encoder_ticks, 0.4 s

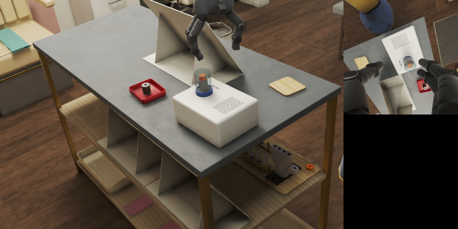R joints 132 11 -102 111 -70 36 135, 583 120 265, 1 1 -100, 54 84 1, 89, tips 0 -57 176, 15 55 178, -15 55 178. Torso joints 589. Base. Camera -237 979 844, 65 -52 -55, -69 -72 -14
3546,2174,884,3315,1248,2455,3583,89,0,-57,176,15,55,178,-15,55,178,589,0,0,2048

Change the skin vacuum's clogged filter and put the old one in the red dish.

3555,2179,899,3338,1244,2467,3605,90,0,-56,176,15,55,178,-15,56,178,590,0,0,2048
